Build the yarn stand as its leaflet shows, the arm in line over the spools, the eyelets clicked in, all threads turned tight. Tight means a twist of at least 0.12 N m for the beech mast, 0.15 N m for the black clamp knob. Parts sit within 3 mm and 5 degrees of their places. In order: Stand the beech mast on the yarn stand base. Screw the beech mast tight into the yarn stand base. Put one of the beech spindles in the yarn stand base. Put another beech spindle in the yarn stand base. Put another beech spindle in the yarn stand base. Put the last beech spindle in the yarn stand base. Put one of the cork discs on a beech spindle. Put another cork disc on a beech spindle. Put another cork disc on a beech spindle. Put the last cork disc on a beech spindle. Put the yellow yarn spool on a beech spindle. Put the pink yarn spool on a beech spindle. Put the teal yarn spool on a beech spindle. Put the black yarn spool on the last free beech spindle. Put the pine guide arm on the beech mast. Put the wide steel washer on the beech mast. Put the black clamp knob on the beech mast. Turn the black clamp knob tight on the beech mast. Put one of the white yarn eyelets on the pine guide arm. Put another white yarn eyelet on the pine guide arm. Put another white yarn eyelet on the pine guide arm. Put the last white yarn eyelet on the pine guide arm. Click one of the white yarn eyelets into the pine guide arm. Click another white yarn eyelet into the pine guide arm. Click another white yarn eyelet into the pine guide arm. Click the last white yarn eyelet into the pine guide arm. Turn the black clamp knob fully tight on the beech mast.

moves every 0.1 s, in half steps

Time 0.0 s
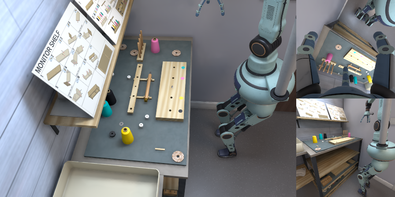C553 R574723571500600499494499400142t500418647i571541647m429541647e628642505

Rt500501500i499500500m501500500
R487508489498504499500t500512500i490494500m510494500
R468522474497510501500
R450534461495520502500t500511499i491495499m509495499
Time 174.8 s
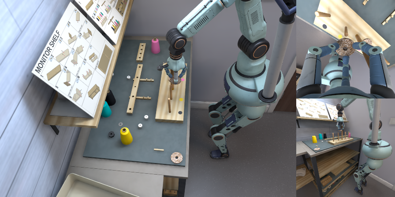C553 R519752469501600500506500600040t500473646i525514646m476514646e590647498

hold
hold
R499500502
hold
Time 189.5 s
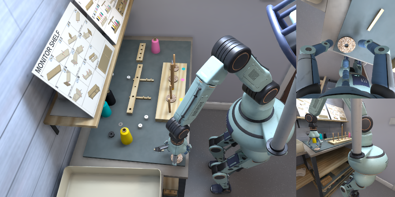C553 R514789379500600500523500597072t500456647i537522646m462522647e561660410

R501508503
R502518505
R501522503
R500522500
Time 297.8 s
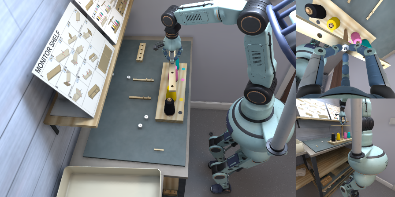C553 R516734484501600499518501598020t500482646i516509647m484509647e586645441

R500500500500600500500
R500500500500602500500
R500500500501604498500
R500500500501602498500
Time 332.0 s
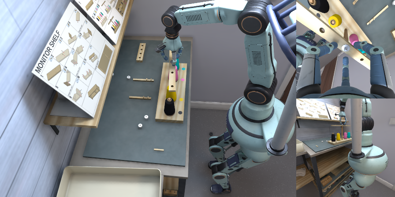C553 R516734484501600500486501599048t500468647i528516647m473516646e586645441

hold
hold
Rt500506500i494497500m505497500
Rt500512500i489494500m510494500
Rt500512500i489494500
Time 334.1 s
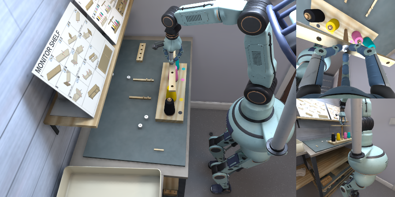C553 R516734484501600499521500598020t500482647i516509647m485509646e586646441

hold
hold
R500500500500538500500
R500500500500570500500
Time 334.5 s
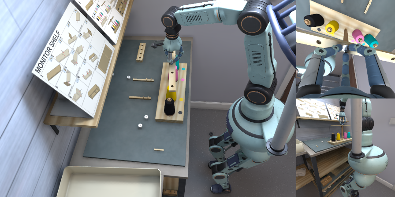C553 R516734484501600499540500592020t500482647i516509647m485509646e586646441

R500500500500550500500
R500500500500518500500
hold
hold
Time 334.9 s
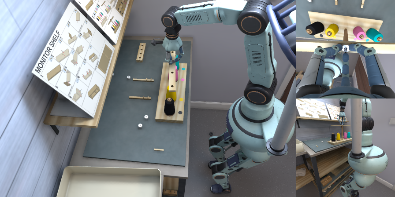C553 R516734484501600499553500585020t500482647i516509647m485509646e586646441

R500500500500538500500
R500500500500570500500
R500500500500550500500
R500500500500518500500
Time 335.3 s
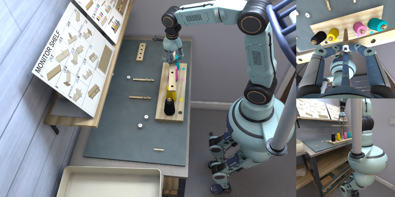C553 R516734484501600499579500562020t500482647i516509647m485509646e586646441

hold
hold
R500500500500536500500
R500500500501566498500
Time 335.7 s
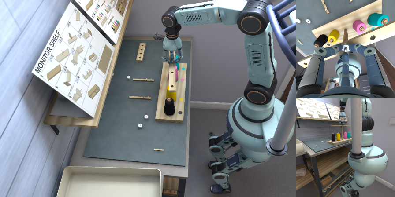C553 R516734484501600499589500545020t500482647i516509647m485509646e586646441

R500500500501548498500
hold
hold
hold
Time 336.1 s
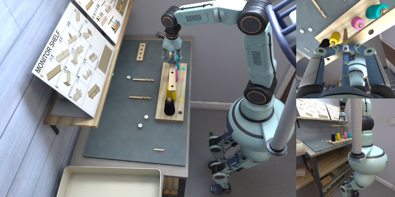C553 R516734484501600499595499532020t500482647i516509647m485509646e586646441

R500500500500538500500
R500500500502572501500
R500500500502552501500
R500500500500518500500
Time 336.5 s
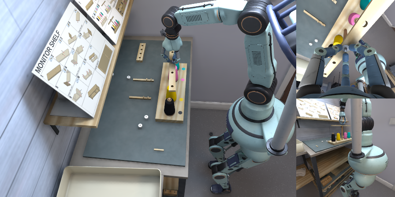C553 R516734484501600499600499498020t500482647i516509647m485509646e586645441

hold
hold
R500500500500538500500
R500500500500570500500
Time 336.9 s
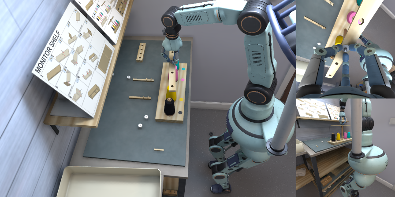C553 R516734484501600499599499486020t500482647i516509647m485509646e586646441

R500500500500550500500
R500500500500518500500
hold
R500500500500500500500
Rt500495500i505503500m495503500
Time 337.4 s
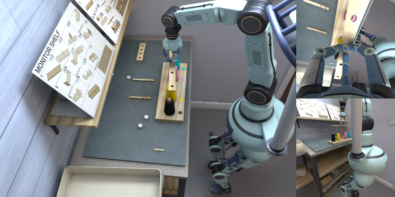C553 R516734484501600499593499464020t500482647i516509647m485509647e586646441

R500498500t500486500i512507500m488507500
hold
R500496500
R500496500500494500500
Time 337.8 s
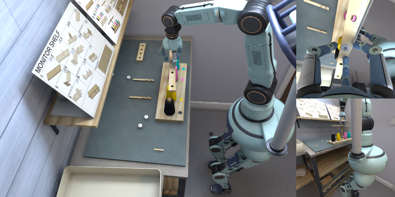C553 R516734484501600499593499464045t500469647i526515647m474515647e586645441

R500498500500462500500
R500500500500428500500
R498500499500412500500
R500500500500408500500
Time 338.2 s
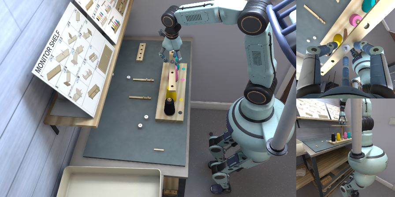C553 R516734484501600499598499518047t500468647i528516647m473516647e586645441

R500500500500410500500
R500500500500410500500
R500500500499408502500
R500500500497410501500
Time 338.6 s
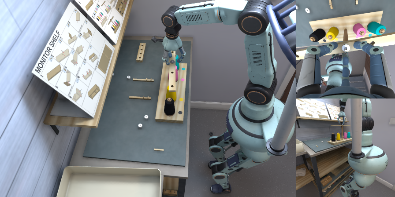C553 R516734484501600500571500570047t500468647i528516647m473516647e586645441

R500500500498410499500
R500500500500410500500
R500500500500408500500
R500500500500416500500
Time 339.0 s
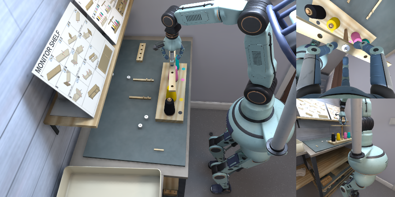C553 R516734484501600499510501600047t500468647i528516647m473516647e586645441

R500500500500448500500
R500500500500482500500
hold
hold
Rt500513500i489494500m510494500
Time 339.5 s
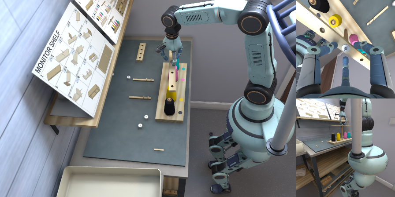C553 R516734484501600499486501599047t500468647i528516647m473516647e586645441

hold
Rt500512500i489494500m510494500
Rt500508497i490494496m510495496
Rt500502500i497498500m503498500
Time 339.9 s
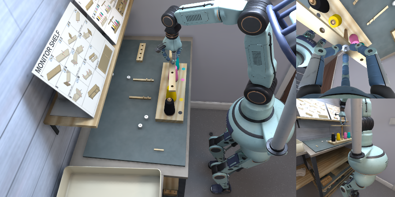C553 R516734484501600499487501599021t500482647i516509646m484509646e586645441

hold
R500500500500506500500
R500502500500520500500t500499500
R500502500500528500500
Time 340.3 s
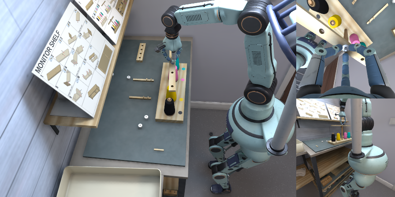C553 R516734484501600499491501600020t500482647i515509647m484509647e586645441

R500502500500530500500
R500502500500530500500
R500502500500530500500
R500502500500524500500
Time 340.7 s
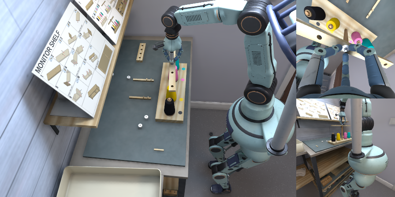C553 R516734484501600499514501599020t500482647i515509647m484509647e586646441

hold
hold
R500500500500538500500
R500500500500572500500
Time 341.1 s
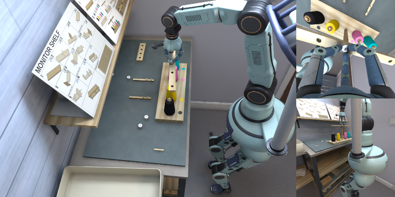C553 R516734484501600499525501597020t500482647i515509647m484509647e586646441

R500500500500552500500
hold
hold
hold
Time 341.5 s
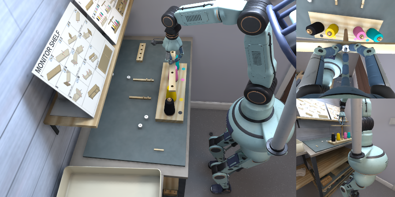C553 R516734484501600499554500584020t500482647i515509647m484509647e586646441

R500500500500538500500
R500500500500572500500
R500500500500552500500
R500500500500518500500
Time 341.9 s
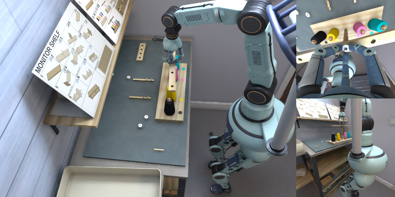C553 R516734484501600499578500562020t500482647i515509647m484509647e586646441

hold
hold
R500500500501536498500
R500500500501568498500
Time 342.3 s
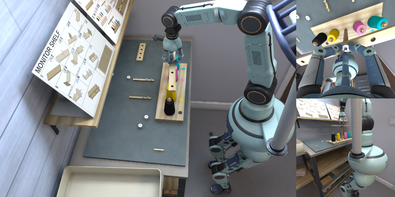C553 R516734484501600499586500552020t500482647i515509647m484509647e586646441

R500500500500548500500
R500500500500516500500
hold
hold
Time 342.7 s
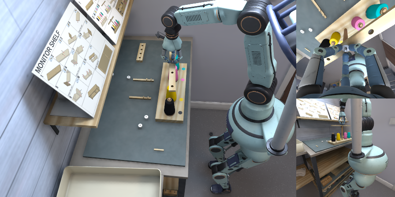C553 R516734484501600499595499532020t500482647i515509647m484509647e586646441

R500500500502534501500
R500500500502564501500
R500500500500546500500
hold
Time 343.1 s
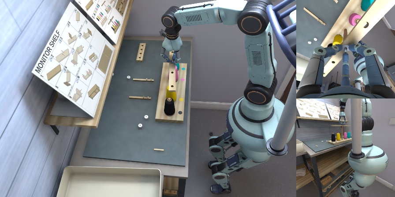C553 R516734484501600499600499502020t500482647i515509647m484509647e586646441

hold
R500500500500538500500
R500500500500572500500
R500500500500552500500
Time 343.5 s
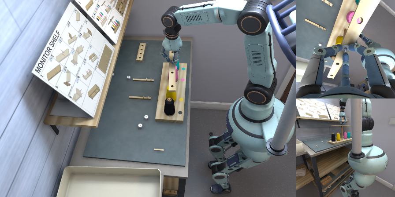C553 R516734484501600499597499474020t500482647i515509647m484509647e586646441

R500500500500516500500
hold
hold
R500498500500500500500t500489500i510506500m490506500
Rt500486500i512507500m488507500
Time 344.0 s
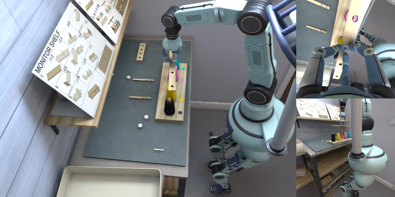C553 R516734484501600499594499467020t500481647i515509647m484509647e586646441

R500498500t500488500
R500496500500492500500
R500498500500454500500
R500500500500414500500
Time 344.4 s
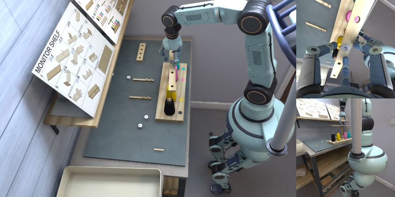C553 R516734484501600499598499482047t500468647i527515647m473516647e586645441

R500500500500398500500
R500500500500394500500
R500500500500394500500
R500500500500392500500
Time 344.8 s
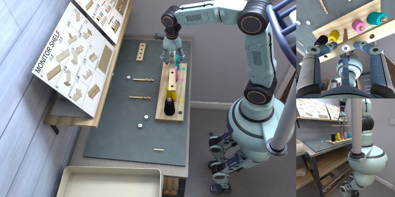C553 R516734484501600500582499557047t500468647i527516647m472516647e586645441

R500500500497392501500
R500500500497394501500
R500500500500394500500
R500500500500400500500
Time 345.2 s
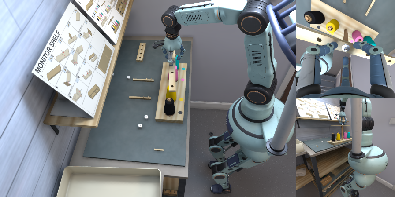C553 R516734484501600499524501597047t500468647i527516647m472516647e586645441

R500500500500438500500
R500500500500480500500
hold
hold
Rt500512500i489494500m511494500
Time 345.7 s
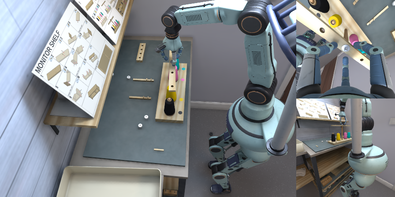C553 R516734484501600499487501599047t500468647i527516647m472516647e586645441

hold
Rt500512500m511494500
Rt500508497i489494495m510494495
Rt500503500i498498500m503498500
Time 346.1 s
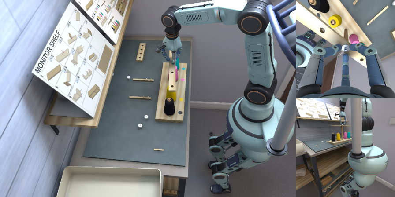C553 R516734484501600499487501599021t500481646i516509646m484509646e586645441

Rt500508497i489494495m510494495
R500500500500506500500t500498501i503501501m497502501
R500502500500518500500t500498501i502501501m498501501
R500502500500528500500m495503503
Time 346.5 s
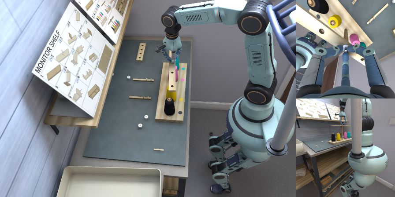C553 R516734484501600499493501600015t500483646i513507645m487508645e586645441

R500502500500530500500
R500502500500530500500
R500502500500530500500
R500502500500524500500
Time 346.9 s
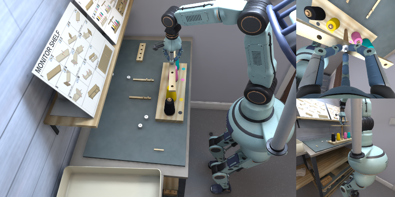C553 R516734484501600499516501599020t500482647i515508646m484509647e586646441

hold
hold
R500500500500500500500
hold
R500500500500520500500
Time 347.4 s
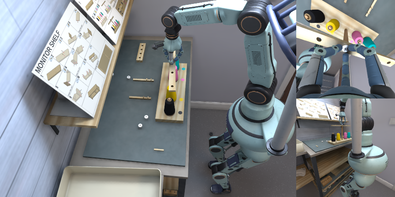C553 R516734484501600499521501598020t500482647i515508646m484509647e586646441

R500500500500558500500
R500500500500562500500
R500500500500534500500
hold
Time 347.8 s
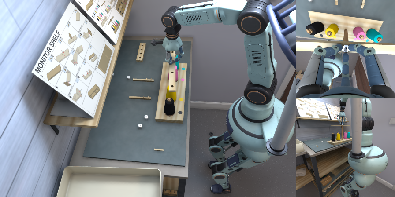C553 R516734484501600499553500584020t500482647i515508646m484509647e586646441

hold
R500500500500538500500
R500500500500570500500
R500500500501552498500
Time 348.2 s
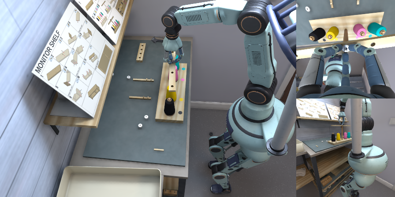C553 R516734484501600499569500572020t500482647i515508646m484509647e586646441

hold
R500500500500502500500
hold
R500500500500506500500
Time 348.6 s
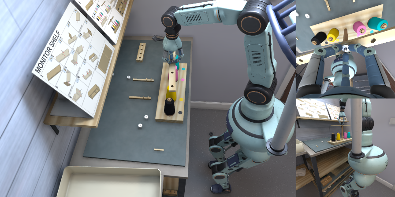C553 R516734484501600499579500561020t500482647i515508646m484509647e586646441

R500500500500538500500
R500500500502566501500
R500500500502550501500
R500500500500518500500
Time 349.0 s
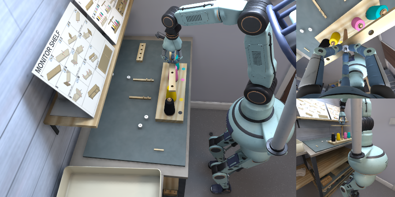C553 R516734484501600500595499531020t500482647i515508646m484509647e586645441

R500500500
hold
R500500500500506500500
R500500500500538500500
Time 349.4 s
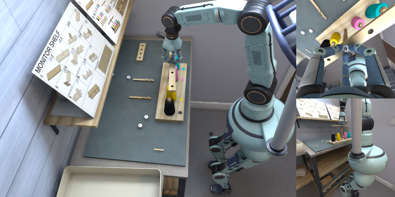C553 R516734484501600499596499530020t500482647i515508646m484509647e586645441

R500500500500566500500
R500500500500548500500
R500500500500518500500
hold
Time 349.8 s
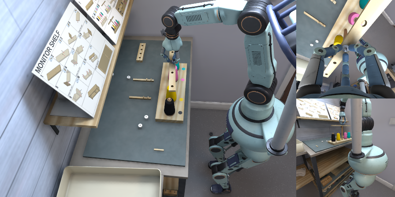C553 R516734484501600499600499496020t500482647i515508646m484509647e586645441

hold
R500500500500534500500
R500500500501562498500
R500500500501544498500
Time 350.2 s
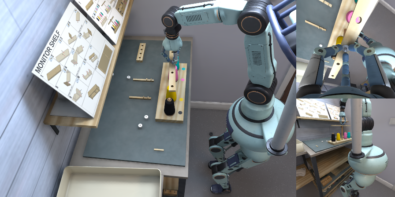C553 R516734484501600499596499472020t500482647i515508646m484509647e586646441

R500500500500516500500
hold
hold
Rt500488500i511507500m490506500
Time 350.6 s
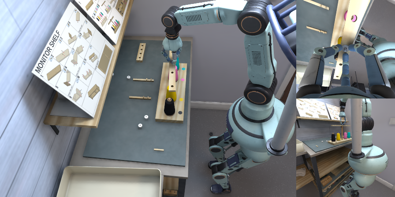C553 R516734484501600499594499466020t500482647i515508646m484509647e586646441

R498498499t500486500i513508500m488507500
R500496500
R500496500500492500500
R500498500500454500500
